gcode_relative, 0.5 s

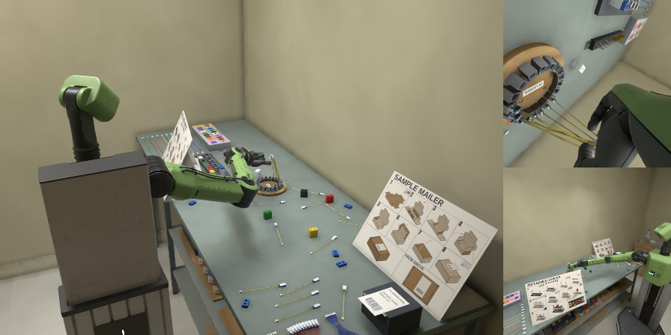R 471 -755 137, -12 -97 -22, 97 -7 -25, 10, tips 18 29 106, 18 65 108, 6 43 74, -10 40 66. Base. Camera -1129 66 913, 83 -38 -41, -42 -91 -1

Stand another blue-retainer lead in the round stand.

G91 G1 X5.8 Y40.4 Z6.9 A0.5 B0.7 C1.1 S10.4
